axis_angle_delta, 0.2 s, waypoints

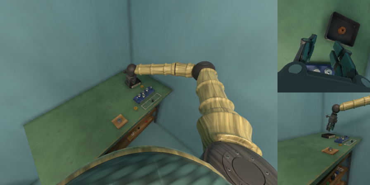R 894 -253 130, 39 -1 -92, 27 -95 13, 48. Base. Camera 124 -31 843, 63 -26 -73, -37 -93 0

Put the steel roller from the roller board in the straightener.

position: -4.3 3.0 0.1; rotation: 0.16 -0.93 0.33 3.1
base: 0.0 0.0 0.0
